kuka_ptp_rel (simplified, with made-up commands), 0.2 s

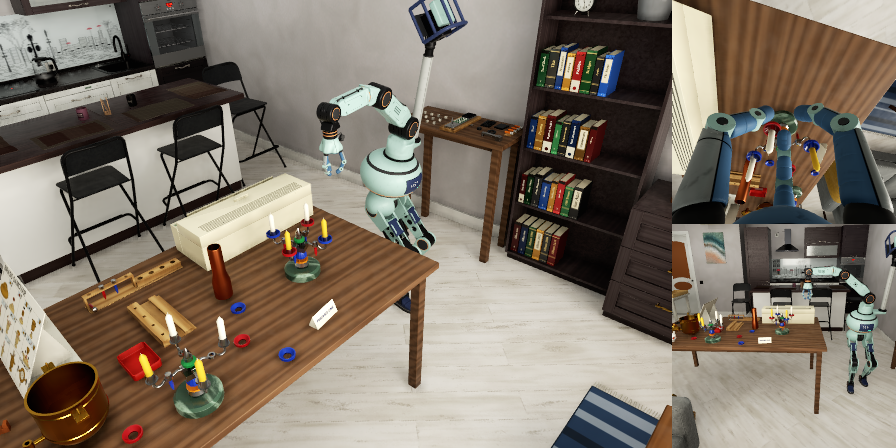R joints 87 44 47 9 88 -68, 41 -634 354, -1 0 -100, 94 -34 0, 28, tips 0 -22 146, 19 11 146, -19 11 146. Torso joints 236. Base. Camera 1320 -2006 1230, -58 63 -52, 75 66 -6

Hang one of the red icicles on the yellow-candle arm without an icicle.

PTP_REL {A1 -0.11, A2 0.19, A3 -0.32, A4 -0.05, A5 0.14, A6 0.13}
SET_base({forward -63.6, left 2.4, turn_left 3.97})
